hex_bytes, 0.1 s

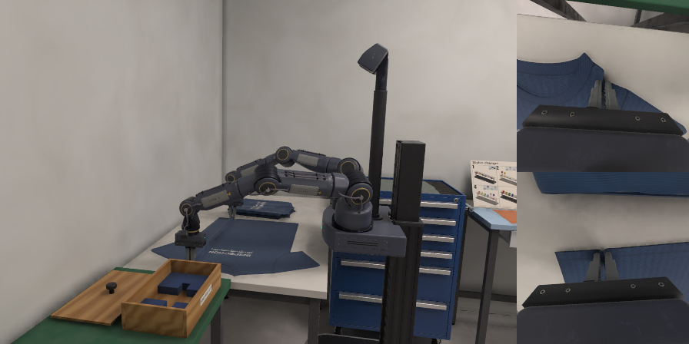R -130 599 2026, 0 100 0, 98 0 -19, 7. L -249 599 1404, 0 100 0, -98 0 18, 4. Base. Camera 614, 0 17 99, 100 -2 0

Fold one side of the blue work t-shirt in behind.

8077F97CE800800800ED28068057CC800800800FFF800800800
